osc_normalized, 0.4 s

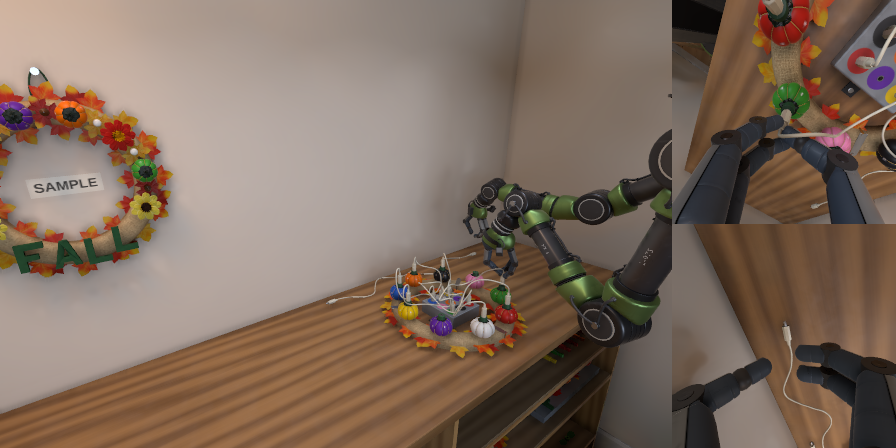R 805 -178 92, 4 -1 -100, -98 20 -4, 23, tips 0 -21 130, 12 19 130, -12 19 130. L 479 123 135, -7 -24 -97, 85 49 -18, 0, tips 0 5 143, 12 -9 147, -12 2 144. Base. Camera -89 1071 630, 81 -50 -31, -53 -85 -3

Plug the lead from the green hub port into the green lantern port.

[0.000, 0.000, 0.000, 0.000, 0.000, 0.000, 0.64, 0.000, 0.000, 0.000, 0.000, 0.000, 0.000, 0.000, 0.000, 0.000, 0.001, 0.004, -0.027, 0.000, 0.000, 0.000, 1.00, 0.000, 0.000, 0.000, 0.000, 0.005, -0.006, 0.000, 0.000, 0.000, 0.000, 0.000, 0.000]
